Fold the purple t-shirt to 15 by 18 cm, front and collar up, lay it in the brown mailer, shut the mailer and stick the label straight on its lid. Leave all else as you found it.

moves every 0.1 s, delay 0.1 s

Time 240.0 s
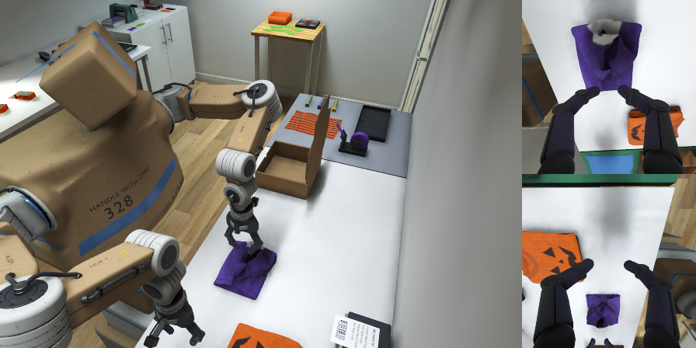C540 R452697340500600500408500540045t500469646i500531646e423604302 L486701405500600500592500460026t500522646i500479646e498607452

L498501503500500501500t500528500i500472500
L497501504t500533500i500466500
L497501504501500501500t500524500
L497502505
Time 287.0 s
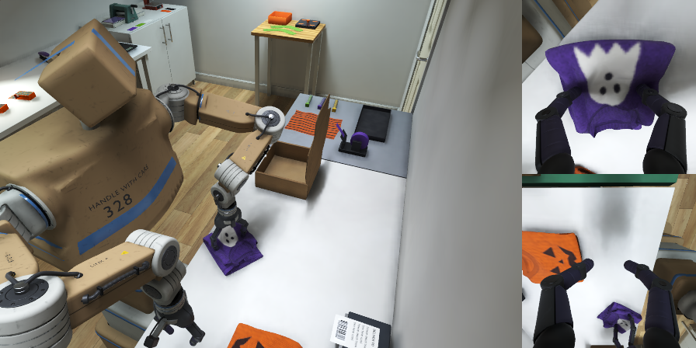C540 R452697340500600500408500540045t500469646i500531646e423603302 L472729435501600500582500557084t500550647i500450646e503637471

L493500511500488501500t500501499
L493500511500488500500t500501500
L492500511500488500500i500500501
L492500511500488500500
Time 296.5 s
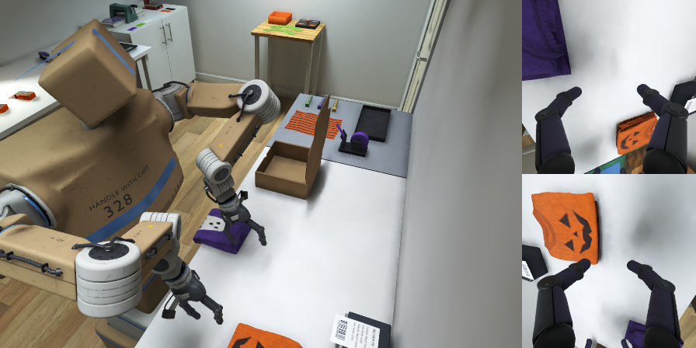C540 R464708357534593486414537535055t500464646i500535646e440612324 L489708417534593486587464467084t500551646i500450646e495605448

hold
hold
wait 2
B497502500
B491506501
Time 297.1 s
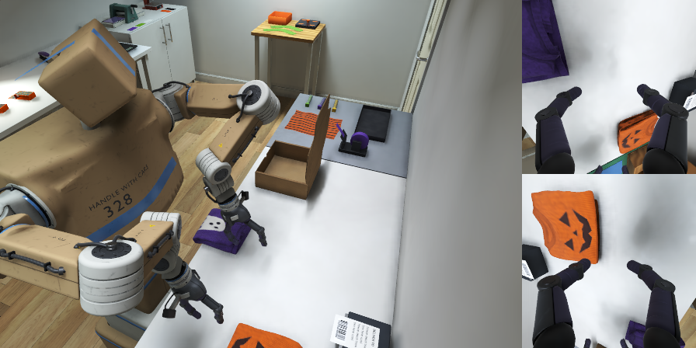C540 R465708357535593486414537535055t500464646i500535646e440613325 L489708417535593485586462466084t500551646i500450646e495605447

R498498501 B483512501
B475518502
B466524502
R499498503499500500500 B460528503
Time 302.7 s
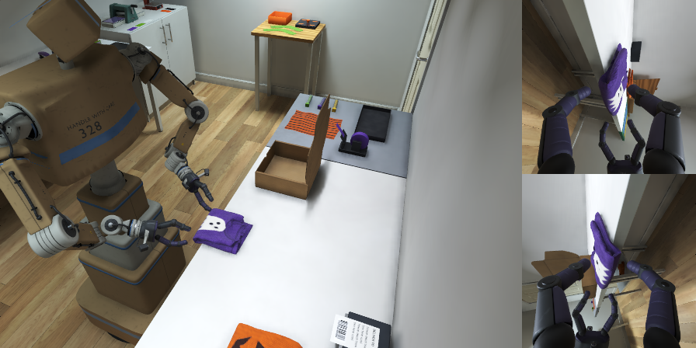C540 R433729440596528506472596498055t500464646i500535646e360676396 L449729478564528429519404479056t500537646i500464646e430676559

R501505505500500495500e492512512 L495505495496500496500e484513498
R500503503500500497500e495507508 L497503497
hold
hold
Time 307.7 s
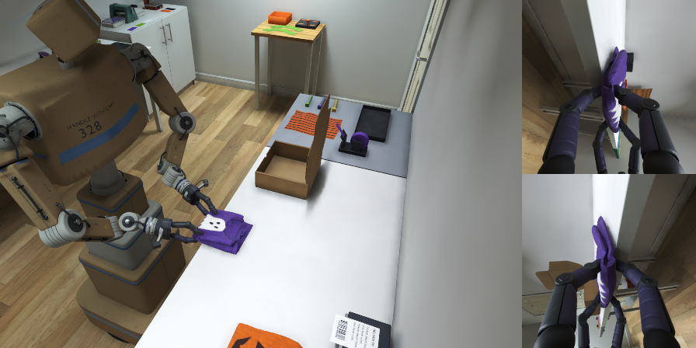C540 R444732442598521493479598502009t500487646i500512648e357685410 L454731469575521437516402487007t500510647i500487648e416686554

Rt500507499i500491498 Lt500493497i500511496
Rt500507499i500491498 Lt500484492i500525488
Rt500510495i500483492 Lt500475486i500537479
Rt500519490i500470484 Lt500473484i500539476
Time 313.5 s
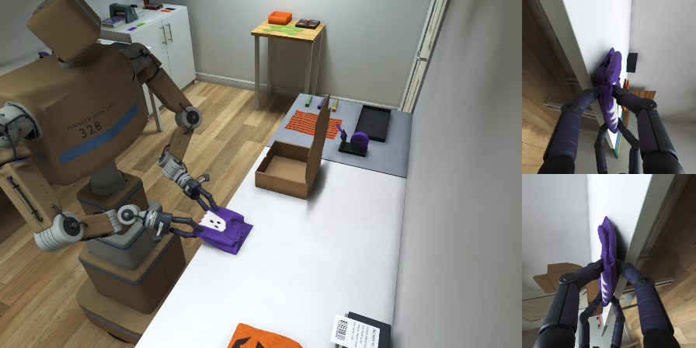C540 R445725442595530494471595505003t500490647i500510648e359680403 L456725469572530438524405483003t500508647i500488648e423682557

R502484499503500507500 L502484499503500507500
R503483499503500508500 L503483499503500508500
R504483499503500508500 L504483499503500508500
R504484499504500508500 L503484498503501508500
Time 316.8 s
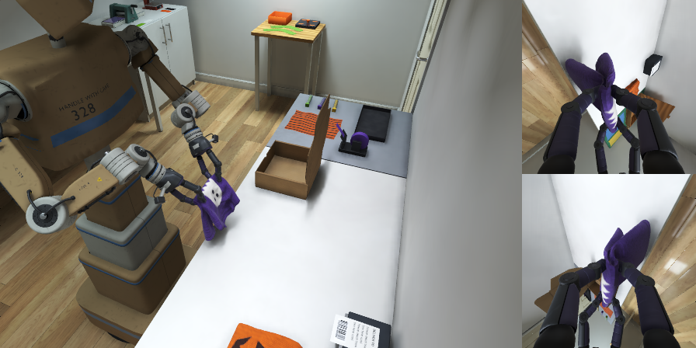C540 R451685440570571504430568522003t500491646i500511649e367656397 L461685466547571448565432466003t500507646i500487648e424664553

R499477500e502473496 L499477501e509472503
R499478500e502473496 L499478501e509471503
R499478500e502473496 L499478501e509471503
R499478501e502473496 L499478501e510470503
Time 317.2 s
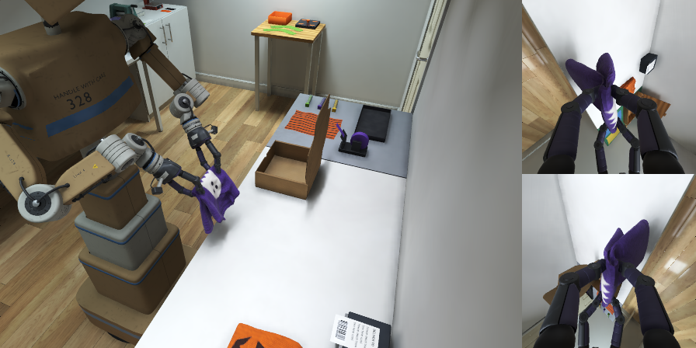C540 R450676440570571504430568521003t500491646i500511649e367645396 L461676466547571448565432466003t500507646i500487648e427653554

R498479501e502473495 L498479500e511469504
R498483500e500474494 L499482500e511469507
R499489500e500481495 L499490501e510476507
Re501491497 Le507488504
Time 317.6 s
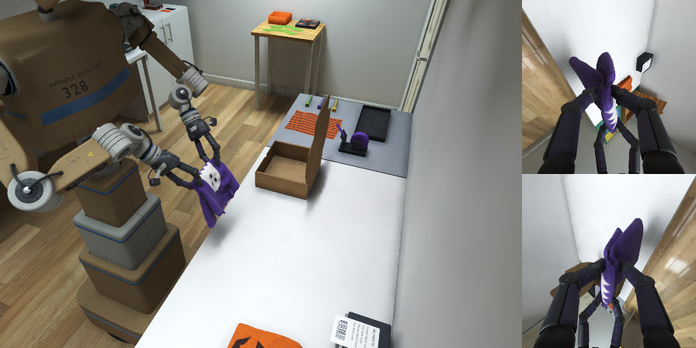C540 R450669440570571504430568521003t500491646i500511649e368634394 L461669466547571448565432466003t500507646i500487648e431641556

hold
hold
hold
R498498501
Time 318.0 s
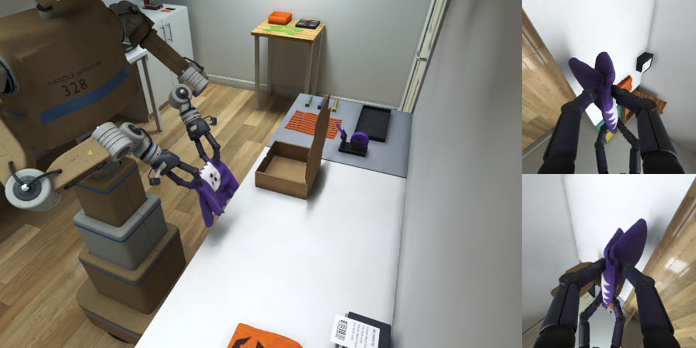C540 R451669440570571504430568522003t500491646i500511649e368632393 L461669466547571448565432466003t500507646i500487648e432638557

hold
hold
hold
hold
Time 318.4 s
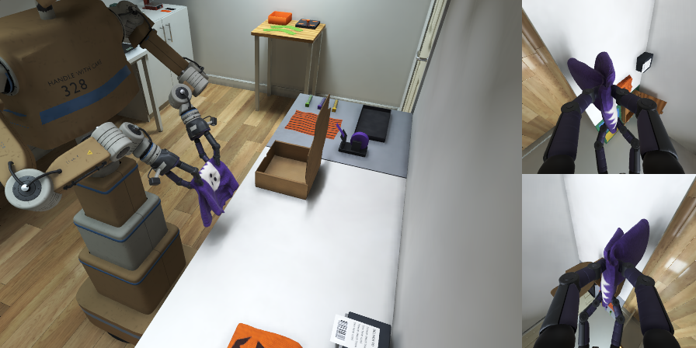C540 R450669440570571504430568521003t500491646i500511649e368632393 L461669466547571448565432466003t500507646i500487648e432638557

hold
hold
hold
hold
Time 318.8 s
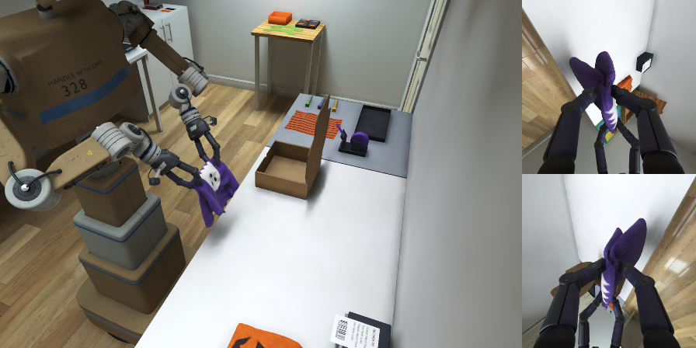C540 R450669440570571504430568522003t500491646i500511649e368632393 L461669466547571448565432466003t500507646i500487648e432638557

hold
hold
hold
hold
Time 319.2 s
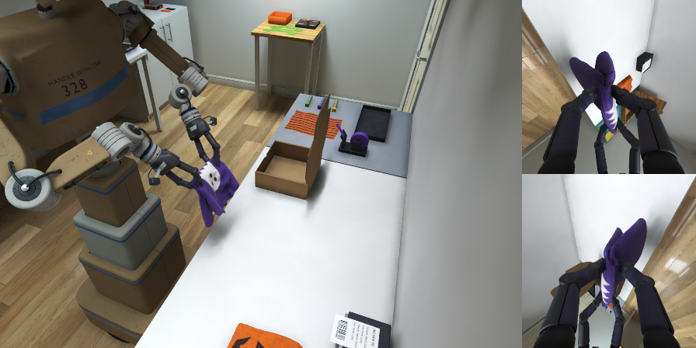C540 R450669440570571504430568522003t500491646i500511649e368632393 L461669466547571448565432466003t500507646i500487648e432638557

hold
hold
hold
hold
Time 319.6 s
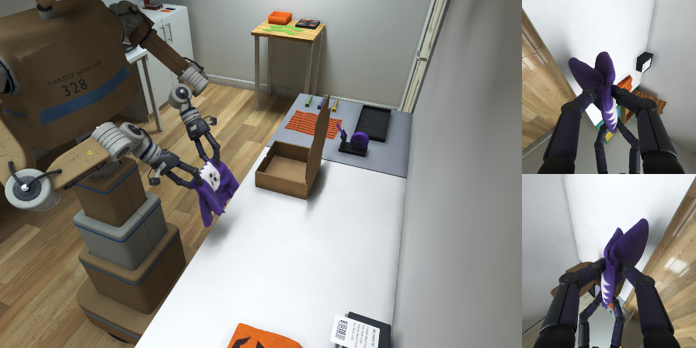C540 R450669440570571504430568522003t500491646i500511649e368632393 L461669466547571448565432466003t500507646i500487648e432638557

hold
hold
hold
hold
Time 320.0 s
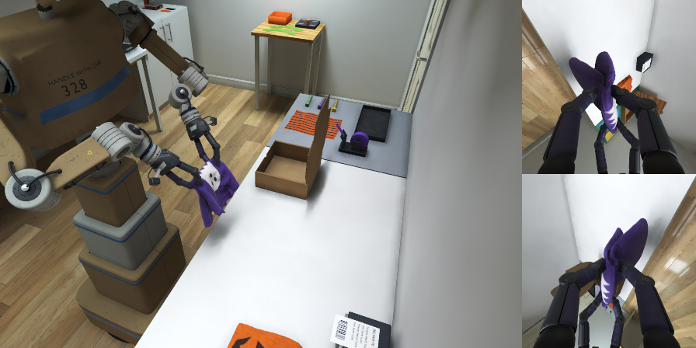C540 R450669440570571504430568522003t500491646i500511649e368632393 L461669466547571448565432466003t500507646i500487648e432638557

hold
R493498503 L493498503
R487498505 L487498505
R482498507 L482497507
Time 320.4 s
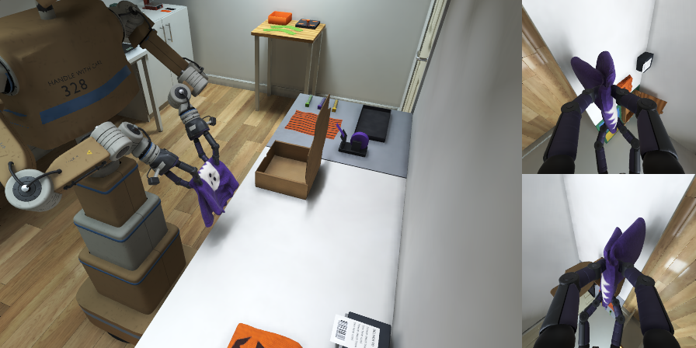C540 R449669440570571504430568521003t500491646i500511649e367632393 L460669467547571448565432466003t500507646i500487648e432638557

R480498509500500501500 L480497508500500501500
R480498509 L480498509
R480498509e504500505 L480497507e507493492
R482498508e508493501 L479494501499501500500e533465493
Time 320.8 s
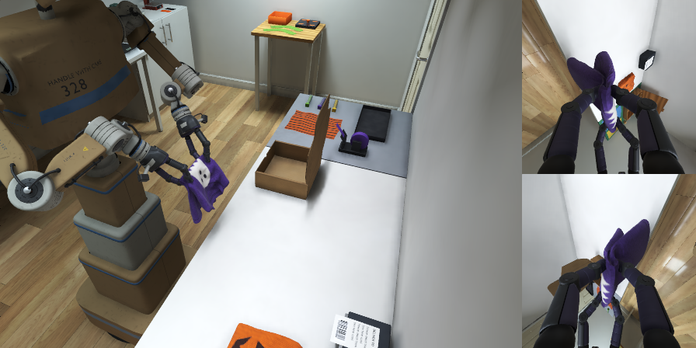C540 R441669444570571504430568522003t500491646i500511649e366635395 L452668470546571447566432466003t500507646i500487648e428642555

R486498506e510490499 L486498505500500500500e546446495
R491499503e507493499 L494503509502498501500e533459497
Re503496499 Le513482499
hold
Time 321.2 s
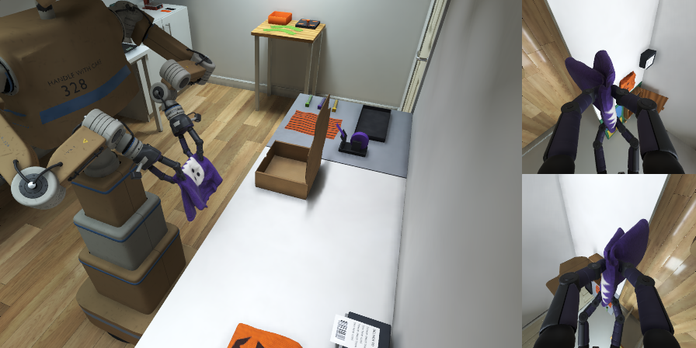C540 R436669445570571504430568522003t500491646i500511649e369632395 L447668472547571448566432467003t500507646i500487648e440627553

L499498501
hold
hold
B500502500
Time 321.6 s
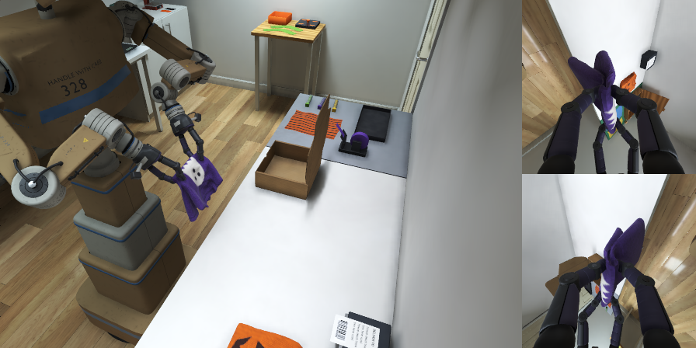C540 R436669446570572504429567522003t500491646i500511649e369632395 L447668472547572448566433467003t500507646i500487648e441626553

B503507500
B507514500
B512523500
B517531501
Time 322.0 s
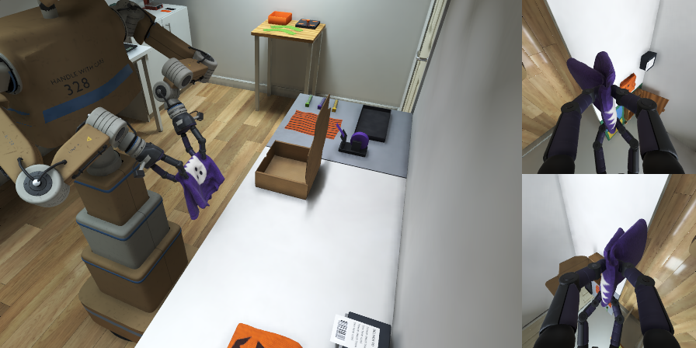C540 R439669448570572504429567522003t500491646i500511649e372632397 L450668474547572449566433466003t500507646i500487648e443626555

B521539501
B524546501
B527552500
B530557501
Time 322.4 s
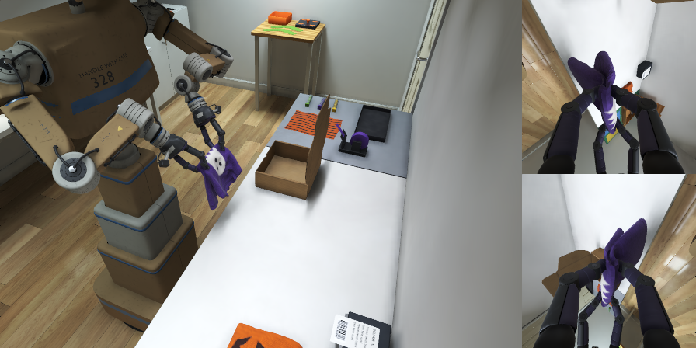C540 R455669461570572504429567521003t500491646i500511649e386632409 L466668487547572449566433467003t500507646i500487648e457626567

B532560501
B533563501
B533563501
B534564501
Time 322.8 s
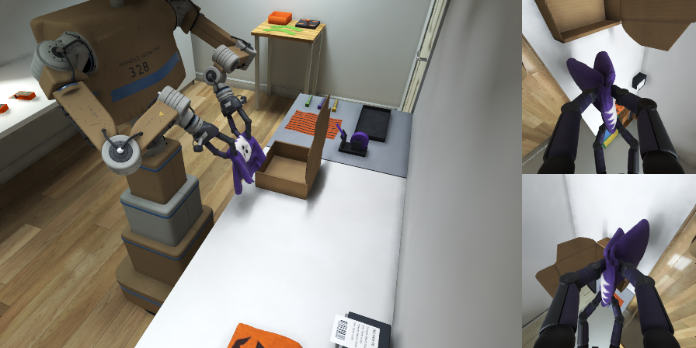C540 R477669479569572504429567521003t500491646i500511649e407632426 L488669506547572449566433467003t500507646i500487648e478626584

B533562501
B531559501
B529555501
B526549501
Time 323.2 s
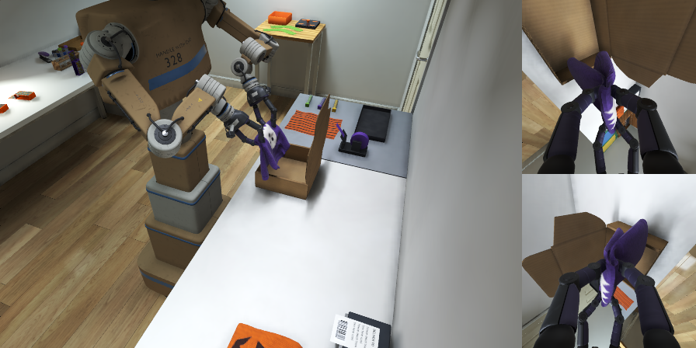C540 R500669498569572504429567521003t500491646i500511649e430632445 L511669525547572449566433467003t500507646i500487648e501626603

B523544500
B519537500
B515528500
B511520501
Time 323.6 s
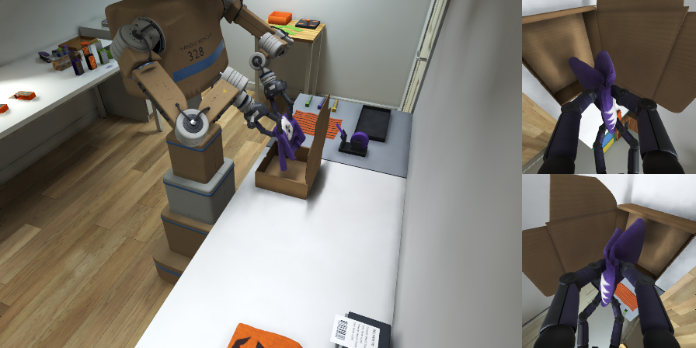C540 R515669511569572505429567521003t500491646i500511649e446632459 L526669538547572449566433467003t500507646i500487648e517626617

B506512501
hold
hold
hold
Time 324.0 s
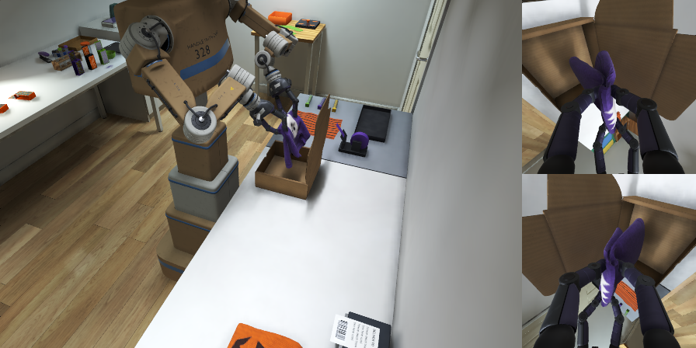C540 R518669514569572505429567521003t500491646i500511649e452632463 L529669541547572449566433467003t500507646i500487648e522626621

hold
hold
hold
hold
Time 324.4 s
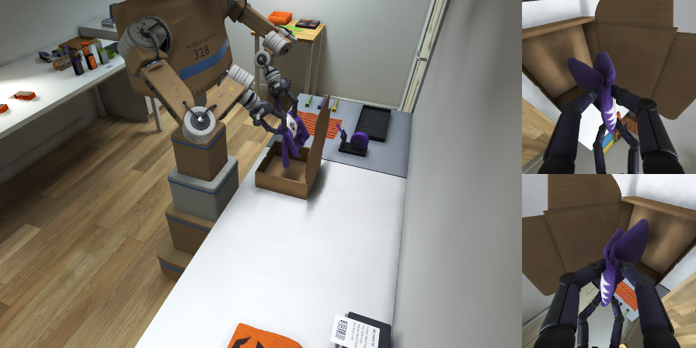C540 R518669514569572505429567521003t500491646i500511649e452632463 L529668541547572449566433467003t500507646i500487648e522626621

hold
hold
hold
hold
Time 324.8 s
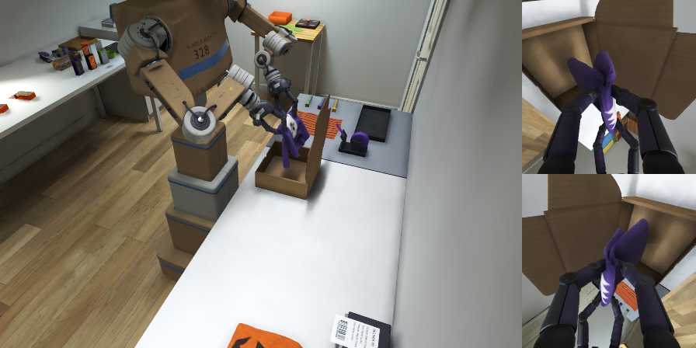C540 R518669514569572505429567521003t500491646i500511649e452632463 L529668541547572449566433467003t500507646i500487648e522626621

hold
hold
hold
hold
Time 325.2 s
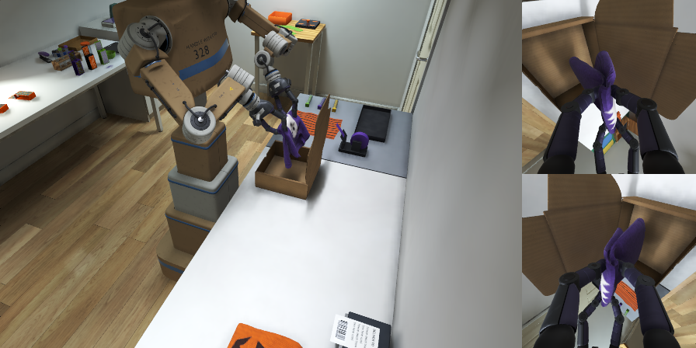C540 R518669514569572505429567521003t500491646i500511649e452632463 L529668541547572449566433467003t500507646i500487648e522626621

hold
hold
hold
hold
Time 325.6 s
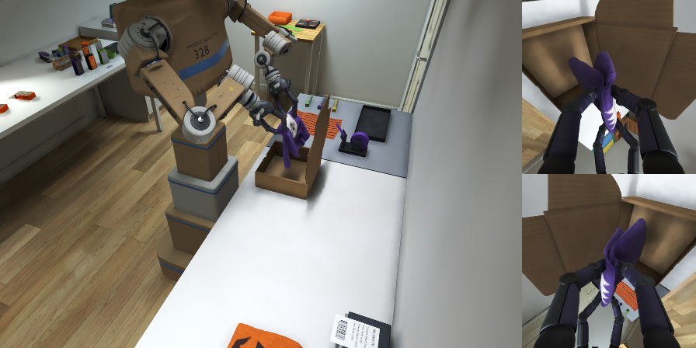C540 R518669514569572505429567521003t500491646i500511649e452632463 L529668541547572449566433467003t500507646i500487648e522626621

hold
hold
hold
hold
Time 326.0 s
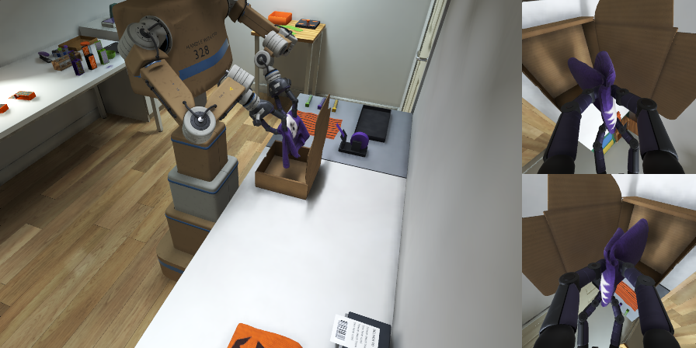C540 R518669514569572505429567521003t500491646i500511649e452632463 L529668541547572449566433467003t500507646i500487648e522626621

hold
hold
hold
hold
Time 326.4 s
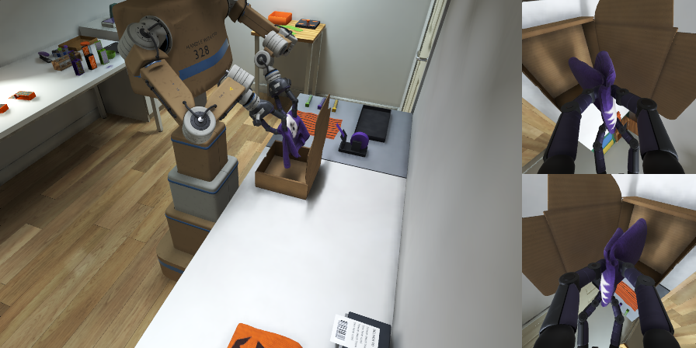C540 R518669514569572505429567521003t500491646i500511649e452632463 L529668541547572449566433467003t500507646i500487648e522626621

hold
hold
hold
hold
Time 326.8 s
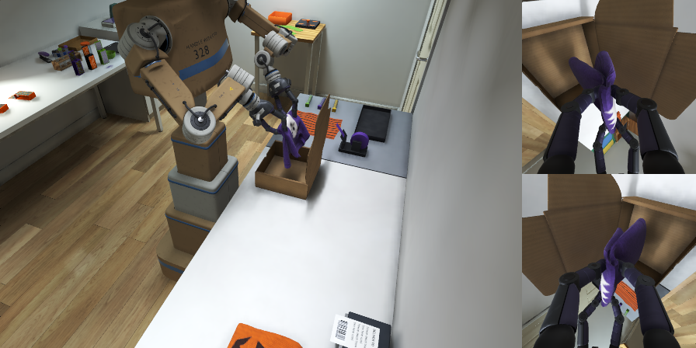C540 R518669514569572505429567521003t500491646i500511649e452632463 L529668541547572449566433467003t500507646i500487648e522626621

R498499501
R498503501e501503498 L498503501e501504501
R498511501e503508497 L498511501e501512500
R499519500e502515496 L498519501e501519502
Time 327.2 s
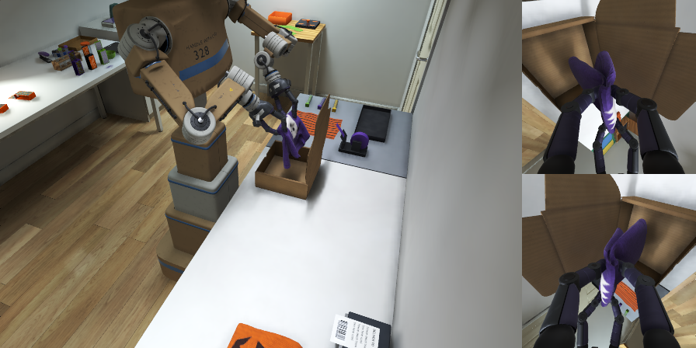C540 R518670514569572505429567521003t500491646i500511649e451633463 L529670541547572449566433467003t500507646i500487648e522627621

R499524500e497520495 L499524500e500523505
R499525501e496522495 L499525500e500524506
R498521501e499520497 L498521501e500522503
R498520501e500519497 L498520501e501521502
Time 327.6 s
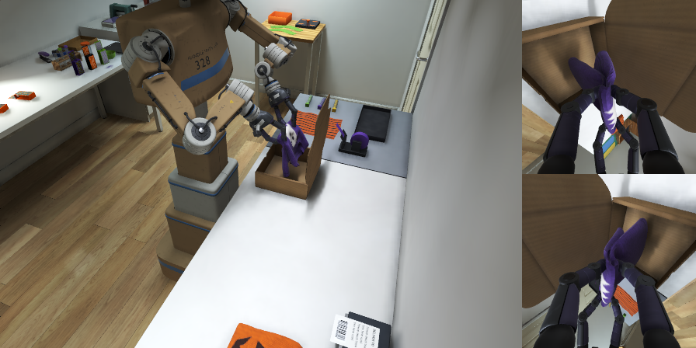C540 R518681514569572505429567521003t500491646i500511649e451640461 L529681540547572449566433467003t500507646i500487648e522636623

R499518501e502518498 L498518500e501520501
R499516500e504516499 L499516500e502518498
R499511500e510513502 L499511501e504514493
Re508506501
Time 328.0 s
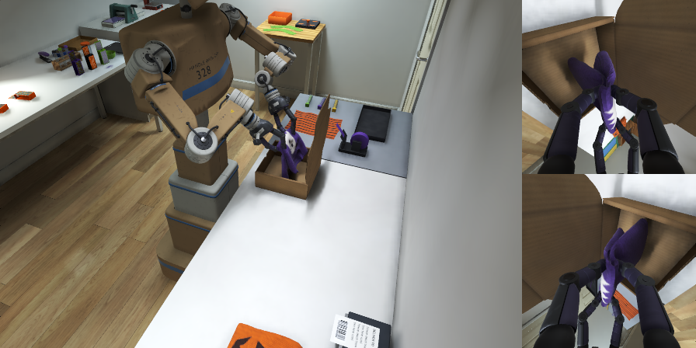C540 R518689514570572505429567521003t500491646i500511649e452648461 L529689541547572449566433467003t500507646i500487648e522645622

hold
R498497502 L498497500
hold
hold
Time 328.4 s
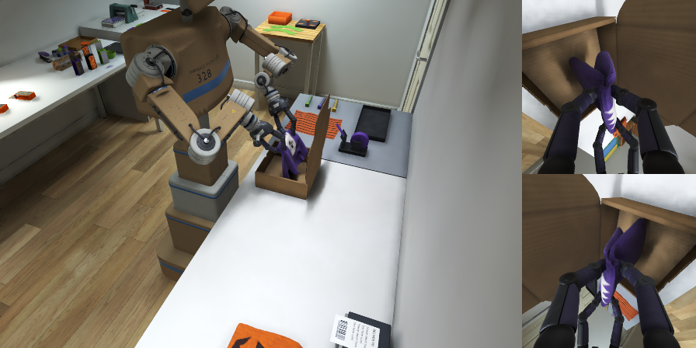C540 R518690514570572505429567521003t500491646i500511649e454650461 L529689540547572449566433467003t500507646i500487648e523646621

hold
hold
hold
R502499501 L501499501
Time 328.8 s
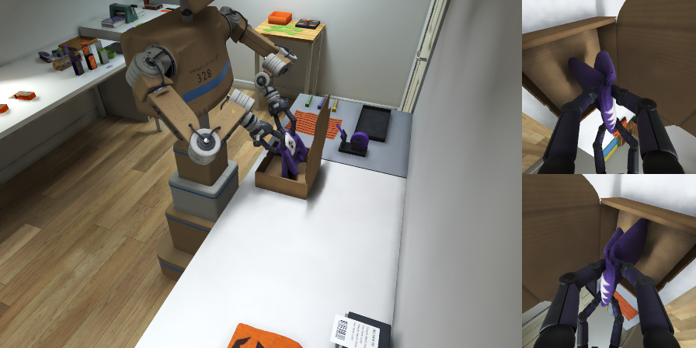C540 R518690514569572505429567521003t500491646i500511649e454650461 L529690540547572449566433467003t500507646i500487648e522646621

R505500501e501495496 L505500501e504495510
R508500500 L508501501
R510500499 L510501500500501500500
R511501499500501500500 L510501500
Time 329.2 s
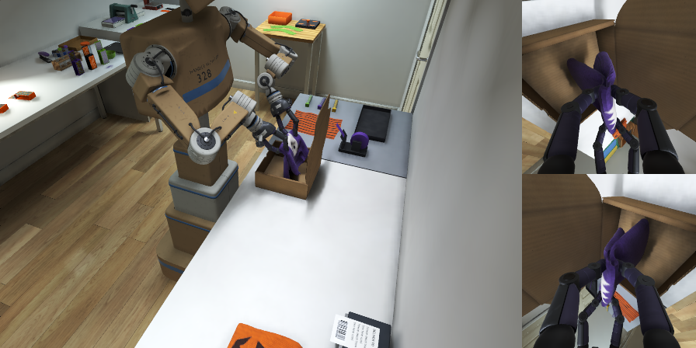C540 R521691514569572505429567521003t500491646i500511649e454649460 L532691541547572449566433467003t500507646i500487648e523645623

R511501499 L511501499
R511502498 L512502498
R512502497 L512502497500501499500
R511502496 L512502497
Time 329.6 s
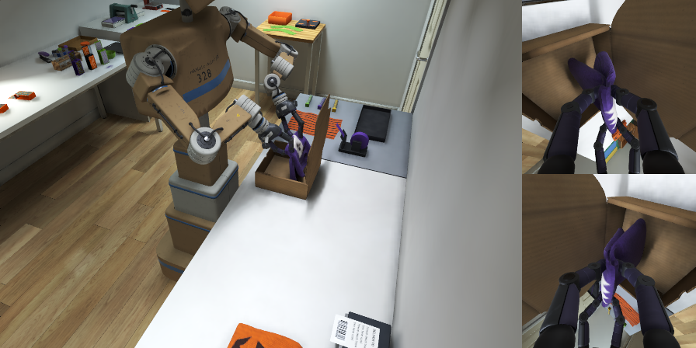C540 R526692513569572504429567521003t500491646i500511649e454648460 L537692540547572449566433466003t500507646i500487648e524644628

R511502496 L511503497
R510502496 L510503497499500500500
R509502497 L509502496
R507502496500500499500 L508501496
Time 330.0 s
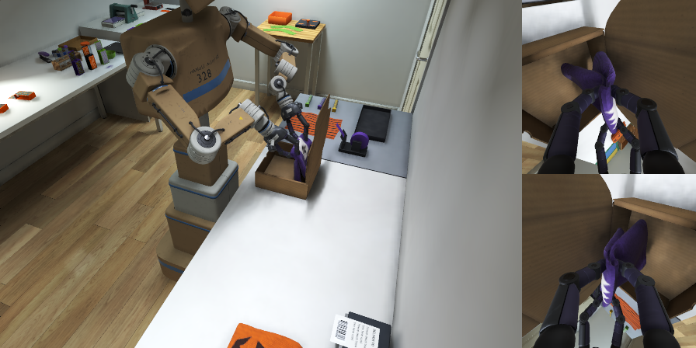C540 R531694511569572504429567521003t500491646i500511649e454647459 L542694538547572448566433466003t500507646i500487648e525643630

R506501496 L506501497
R503500498 L503500498
hold
hold
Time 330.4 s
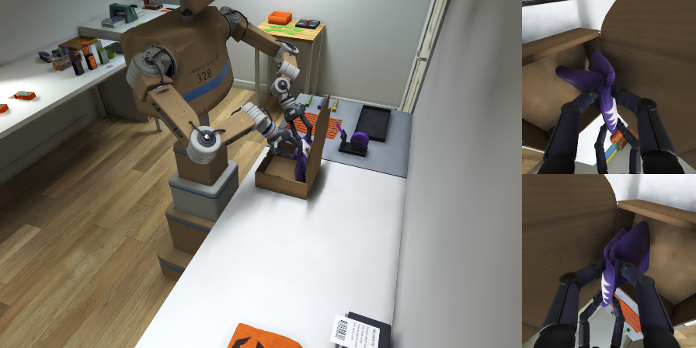C540 R534695510570572504429568522003t500491646i500511649e454646458 L545695537547572448566433466003t500507646i500487648e525643630

hold
hold
hold
hold
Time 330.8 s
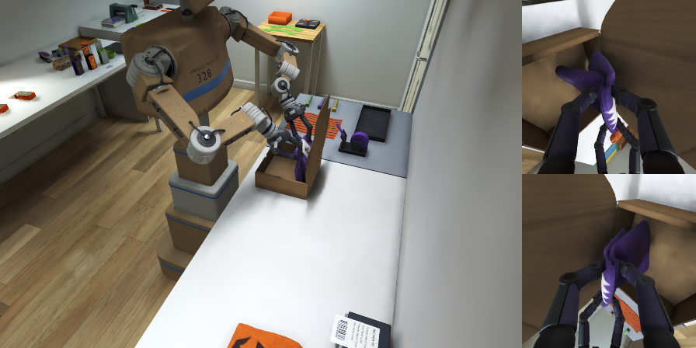C540 R534695510570571504430568521003t500491646i500511649e454646458 L545695537547572448566432466003t500507646i500487648e525643630

hold
hold
hold
hold
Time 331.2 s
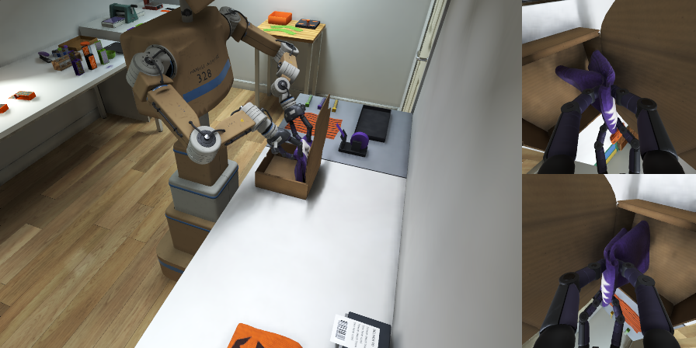C540 R534695510570572504430568522003t500491646i500511649e454646458 L545695537547572448566432466003t500507646i500487648e525643630

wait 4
R499495500 L499494500
R499491500500500499500 L499491500500500499500
R500489500 L499489500499500498500
R500488499500501498500 L500488500
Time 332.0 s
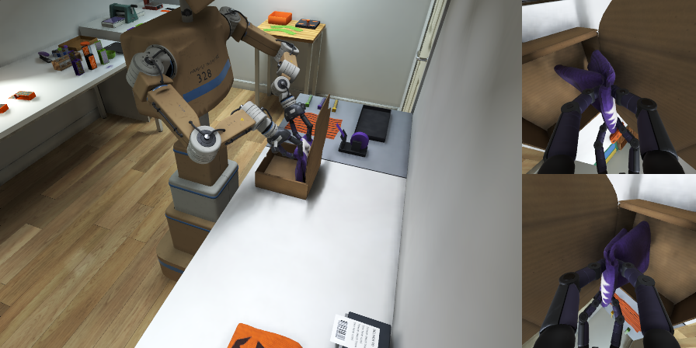C540 R534693510570571504430568521003t500491646i500511649e454646458 L545693537547571448565432466003t500507646i500487648e525643629

R501489499 L501489500499500498500
R502491499499500498500 L502491499
R504494499499500498500 L504494498499500498500
R505495498499500497500 L505495497499500498500
